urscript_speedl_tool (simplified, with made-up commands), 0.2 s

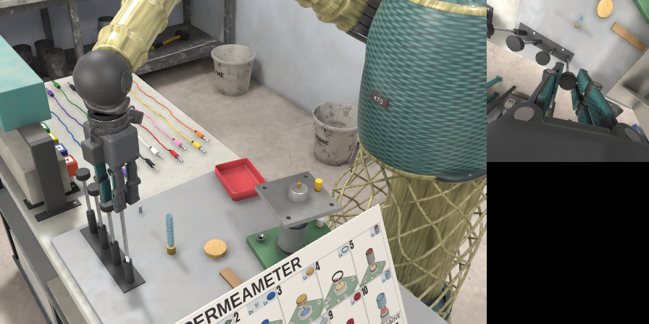R -203 584 692, 0 100 0, 76 0 -65, 26. Base. Camera 840, 2 59 81, 100 -4 0

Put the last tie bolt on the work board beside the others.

speedl(in_tool([0.002, -0.002, 0.020, 0.00, 0.00, 0.00]), a=5)
rq_move(208)
set_base([0.000, 0.000, 0.00])
